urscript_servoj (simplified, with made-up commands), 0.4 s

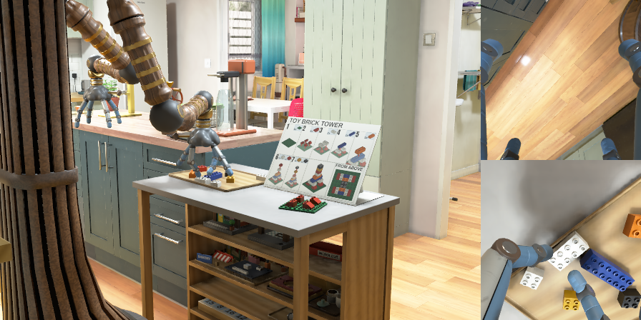R joints 50 19 -87 97 19 -98 33, 536 -71 52, 0 0 -100, 99 13 -1, 37, tips 0 -28 179, 146 0 158, 0 28 179, -146 0 158. L joints -3 47 86 97 -48 -98 1, 454 675 187, 0 0 -100, 0 -100 0, 195, tips 0 110 179, 110 0 179, 0 -110 179, -110 0 179. Torso joints 567. Base. Camera -770 -1884 529, 62 76 -19, 77 -64 0
right: servoj([0.8702, 0.3316, -1.5244, 1.6910, 0.3330, -1.7021, 0.5674])
right: rq_move(207)
right: set_thumb([0.000, -0.028, 0.179])
right: set_index([0.146, 0.000, 0.158])
right: set_middle([0.000, 0.028, 0.179])
right: set_ring([-0.146, 0.000, 0.158])
left: servoj([-0.0605, 0.8288, 1.5044, 1.6946, -0.8341, -1.7042, 0.0138])
left: rq_move(0)
left: set_thumb([0.000, 0.110, 0.179])
left: set_index([0.110, 0.000, 0.179])
left: set_middle([0.000, -0.110, 0.179])
left: set_ring([-0.110, 0.000, 0.179])
set_torso([0.567])
set_base([0.000, 0.000, 0.0000])

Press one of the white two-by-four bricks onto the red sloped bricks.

right: servoj([0.8716, 0.3289, -1.5406, 1.6369, 0.3273, -1.6441, 0.5636])
right: set_index([0.145, 0.000, 0.158])
right: set_ring([-0.146, 0.000, 0.157])
set_base([0.000, 0.000, 0.0001])
